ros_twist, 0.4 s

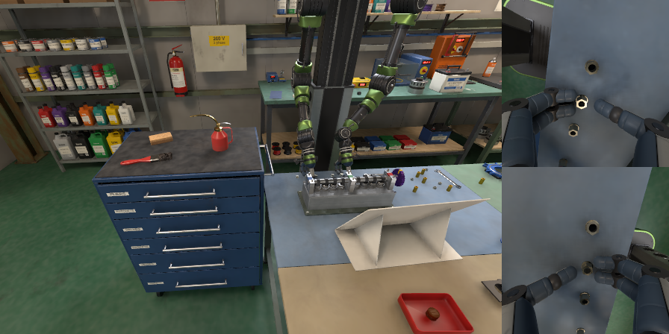R 302 -215 0, 0 0 -100, -98 -17 0, 21, tips 0 -19 129, 12 19 131, -12 19 131. L 304 -16 0, 1 0 -100, 99 17 1, 22, tips 0 20 129, 12 -19 130, -12 -19 131. Base. Camera 1370 -577 802, -83 4 -56, 6 100 -2

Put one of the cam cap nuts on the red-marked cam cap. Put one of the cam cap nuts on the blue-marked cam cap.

right_twist: {linear: {x: 0.000, y: 0.000, z: 0.000}, angular: {x: 0.00, y: 0.00, z: 0.00}}
right_gripper: {position: 0.006}
right_thumb: {thumb_x: 0.000, thumb_y: 0.016, thumb_z: 0.001}
right_index: {index_x: 0.000, index_y: -0.015, index_z: 0.000}
right_middle: {middle_x: 0.000, middle_y: -0.018, middle_z: 0.000}
left_twist: {linear: {x: 0.000, y: 0.000, z: 0.000}, angular: {x: 0.00, y: 0.00, z: 0.00}}
left_gripper: {position: 0.008}
left_thumb: {thumb_x: 0.000, thumb_y: -0.013, thumb_z: 0.001}
left_index: {index_x: 0.000, index_y: 0.015, index_z: 0.000}
left_middle: {middle_x: 0.000, middle_y: 0.015, middle_z: 0.000}
cmd_vel: {linear: {x: 0.000, y: 0.000}, angular: {z: 0.000}}
